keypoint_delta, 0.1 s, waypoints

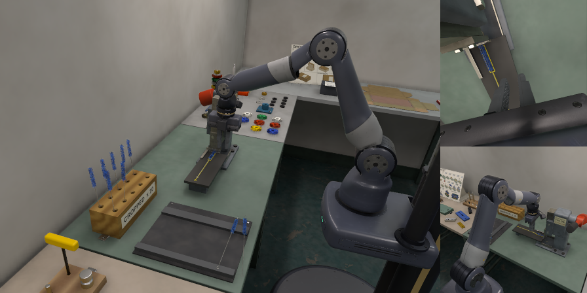R 45 535 1048, 0 100 1, 96 0 -29, 18. Base. Camera 660, 3 46 89, 100 -6 0

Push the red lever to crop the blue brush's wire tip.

R523476495499500497499499497 B500501500
